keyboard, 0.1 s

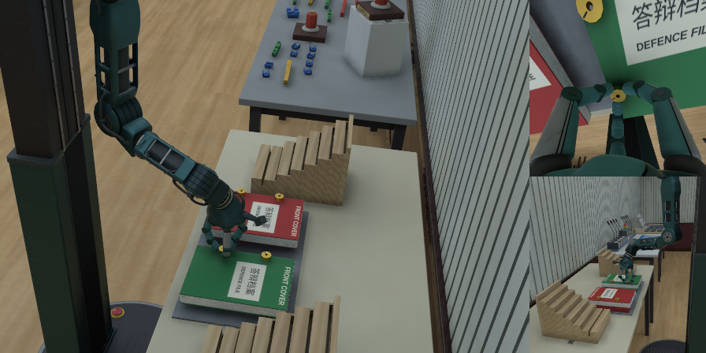R -36 1083 1241, 0 100 0, -80 0 -60, 21, tips 0 -16 151, 15 9 151, -20 11 153. Base. Camera 1900, 3 57 82, 100 -6 0

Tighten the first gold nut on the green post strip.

> z2 thumb 0 -1 -1 index 1 0 -1
